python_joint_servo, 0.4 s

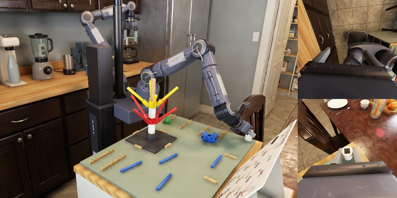R joints 75 40 -26 84 89 63 47, 215 -738 52, 75 -26 -61, -32 -95 0, 31. L joints -33 -18 -6 99 -21 107 22, 250 249 408, 0 0 -100, 0 -100 0, 110. Torso joints 585. Base. Camera -842 -1180 580, 63 70 -33, 75 -66 2
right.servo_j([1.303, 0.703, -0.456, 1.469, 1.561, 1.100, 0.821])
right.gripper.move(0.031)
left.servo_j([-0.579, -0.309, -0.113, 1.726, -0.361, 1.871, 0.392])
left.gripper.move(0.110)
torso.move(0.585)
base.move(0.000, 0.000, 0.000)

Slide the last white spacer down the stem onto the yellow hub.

right.servo_j([1.276, 0.600, -0.481, 1.504, 1.496, 1.109, 0.892])
right.gripper.move(0.000)
